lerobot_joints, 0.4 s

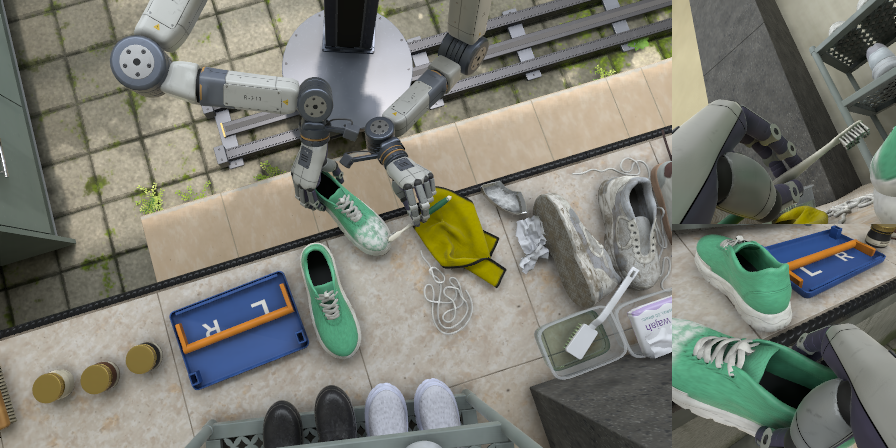R joints 81 31 -98 118 31 -84 138, 545 -29 41, 28 42 -86, 83 -55 0, 57, tips 15 12 124, 21 85 126, 4 85 125, -13 83 121, -27 83 109. L joints 12 12 -39 99 -93 -67 97, 599 165 63, 89 38 -25, -17 -23 -96, 6, tips 15 -33 124, 24 -55 125, 6 -54 123, -10 -43 57, -22 -41 52. Torso joints 515. Base. Camera 752 -11 1066, -13 0 -99, -5 100 0
{"right_j1.pos": 81.1, "right_j2.pos": 30.5, "right_j3.pos": -97.7, "right_j4.pos": 117.7, "right_j5.pos": 30.7, "right_j6.pos": -83.8, "right_j7.pos": 138.1, "right_grip.pos": 60, "right_thumb_x.pos": 15.0, "right_thumb_y.pos": 12.4, "right_thumb_z.pos": 124.4, "right_index_x.pos": 20.7, "right_index_y.pos": 84.9, "right_index_z.pos": 125.7, "right_middle_x.pos": 4.2, "right_middle_y.pos": 84.6, "right_middle_z.pos": 125.4, "right_ring_x.pos": -12.7, "right_ring_y.pos": 82.7, "right_ring_z.pos": 120.8, "right_little_x.pos": -27.0, "right_little_y.pos": 82.6, "right_little_z.pos": 109.1, "left_j1.pos": 12.2, "left_j2.pos": 12.0, "left_j3.pos": -39.0, "left_j4.pos": 98.6, "left_j5.pos": -92.7, "left_j6.pos": -66.8, "left_j7.pos": 96.6, "left_grip.pos": 6, "left_thumb_x.pos": 14.8, "left_thumb_y.pos": -33.2, "left_thumb_z.pos": 124.4, "left_index_x.pos": 24.0, "left_index_y.pos": -55.1, "left_index_z.pos": 125.5, "left_middle_x.pos": 6.0, "left_middle_y.pos": -53.8, "left_middle_z.pos": 123.5, "left_ring_x.pos": -9.9, "left_ring_y.pos": -43.0, "left_ring_z.pos": 57.0, "left_little_x.pos": -21.7, "left_little_y.pos": -41.2, "left_little_z.pos": 51.9, "t1.pos": 515.2, "forward.pos": 0.0, "left.pos": 0.0, "turn_left.pos": 0.0}

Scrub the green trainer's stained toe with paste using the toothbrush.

{"right_j1.pos": 81.1, "right_j2.pos": 30.4, "right_j3.pos": -97.8, "right_j4.pos": 117.7, "right_j5.pos": 30.8, "right_j6.pos": -83.9, "right_j7.pos": 138.0, "right_grip.pos": 44, "right_thumb_x.pos": 16.1, "right_thumb_y.pos": 40.4, "right_thumb_z.pos": 118.8, "right_index_x.pos": 20.9, "right_index_y.pos": 70.7, "right_index_z.pos": 124.8, "right_middle_x.pos": 4.7, "right_middle_y.pos": 76.5, "right_middle_z.pos": 124.4, "right_ring_x.pos": -12.4, "right_ring_y.pos": 77.8, "right_ring_z.pos": 119.8, "right_little_x.pos": -27.1, "right_little_y.pos": 82.5, "right_little_z.pos": 109.1, "left_j1.pos": 12.3, "left_j2.pos": 13.8, "left_j3.pos": -39.1, "left_j4.pos": 101.3, "left_j5.pos": -87.3, "left_j6.pos": -60.3, "left_j7.pos": 80.1, "left_grip.pos": 0, "left_thumb_x.pos": 16.8, "left_thumb_y.pos": -44.2, "left_thumb_z.pos": 121.4, "left_index_x.pos": 23.0, "left_index_y.pos": -50.1, "left_index_z.pos": 123.5, "left_middle_x.pos": 6.0, "left_middle_y.pos": -49.8, "left_middle_z.pos": 121.5, "left_ring_x.pos": -10.1, "left_ring_y.pos": -43.1, "left_ring_z.pos": 56.2, "left_little_x.pos": -21.7, "left_little_y.pos": -42.2, "left_little_z.pos": 50.9, "t1.pos": 515.2, "forward.pos": 0.0, "left.pos": 0.0, "turn_left.pos": 0.0}
